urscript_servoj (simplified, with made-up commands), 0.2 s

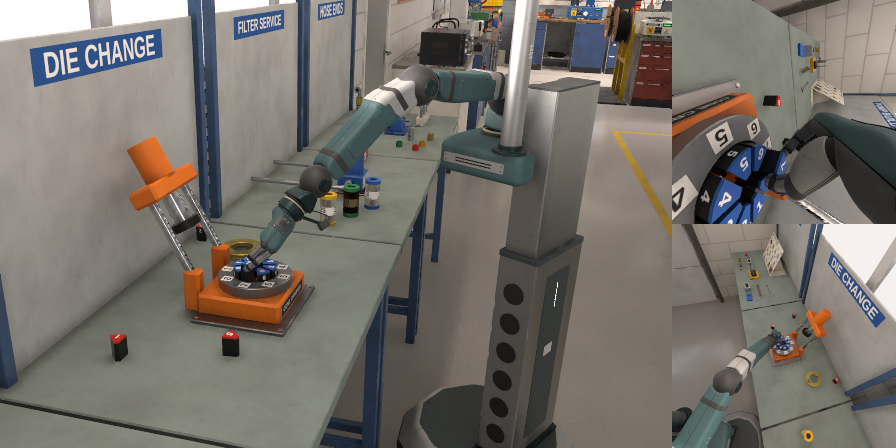R joints -80 75 54 0 -58, 214 784 126, 57 33 -75, -54 84 -5, 15, tips 15 26 124, 16 66 125, 6 45 63. Torso joints 818. Base. Camera -885 1672 754, 64 -68 -35, -72 -69 3
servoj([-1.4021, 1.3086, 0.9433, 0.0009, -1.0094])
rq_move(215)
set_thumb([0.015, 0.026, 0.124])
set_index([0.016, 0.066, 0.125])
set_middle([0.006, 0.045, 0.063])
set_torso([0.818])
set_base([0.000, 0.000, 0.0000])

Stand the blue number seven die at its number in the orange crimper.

servoj([-1.4017, 1.3323, 0.9275, -0.0065, -1.0090])
rq_move(254)
set_thumb([0.017, 0.044, 0.119])
set_index([0.018, 0.048, 0.120])
set_base([0.000, 0.000, 0.0003])
